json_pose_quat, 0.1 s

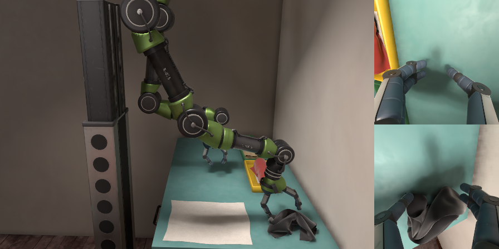R 580 -162 839, 41 0 -91, 91 0 41, 92, tips 0 -55 145, 12 54 146, -12 54 147. L 344 221 864, 24 0 -97, -97 0 -24, 39, tips 0 29 145, 12 -27 147, -12 -28 147. Base. Camera 275 -1239 1491, -5 96 -28, 100 5 -1
{"right": {"position": [0.580, -0.162, 0.839], "rotation": [0.147, 0.692, 0.691, 0.147], "gripper": 0.092, "thumb": [0.000, -0.055, 0.145], "index": [0.012, 0.054, 0.146], "middle": [-0.012, 0.054, 0.147]}, "left": {"position": [0.344, 0.221, 0.864], "rotation": [0.085, -0.701, 0.703, -0.086], "gripper": 0.039, "thumb": [0.000, 0.029, 0.145], "index": [0.012, -0.027, 0.147], "middle": [-0.012, -0.028, 0.147]}, "base": [0.000, 0.000, 0.000]}

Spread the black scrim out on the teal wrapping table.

{"right": {"position": [0.578, -0.149, 0.838], "rotation": [0.147, 0.692, 0.691, 0.148], "thumb": [0.000, -0.056, 0.146], "middle": [-0.012, 0.054, 0.146]}, "left": {"thumb": [0.000, 0.028, 0.145], "index": [0.012, -0.028, 0.146], "middle": [-0.012, -0.027, 0.147]}}
